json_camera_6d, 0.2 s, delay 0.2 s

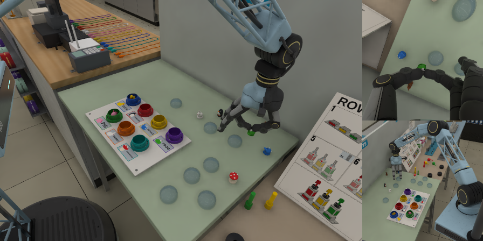R 233 28 711, -2 76 65, -93 -25 26, 1, tips 0 -12 157, 30 95 176, 0 12 160, -30 98 175. Base. Camera 548, 2 -76 -65
{"arm": {"position": [0.233, 0.028, 0.711], "rotation": [-0.357, 0.605, -0.712, -0.934, -0.245, 0.260], "gripper": 0.001, "thumb": [0.000, -0.012, 0.157], "index": [0.030, 0.095, 0.176], "middle": [0.000, 0.012, 0.160], "ring": [-0.030, 0.098, 0.175]}, "base": [0.000, 0.000, 0.000]}

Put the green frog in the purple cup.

{"arm": {"position": [0.135, 0.002, 0.699], "rotation": [-0.829, 0.349, -0.437, -0.559, -0.548, 0.623], "gripper": 0.000, "thumb": [0.000, -0.010, 0.156], "index": [0.030, 0.095, 0.176], "middle": [0.000, 0.006, 0.157], "ring": [-0.030, 0.098, 0.175]}, "base": [0.000, 0.000, 0.000]}
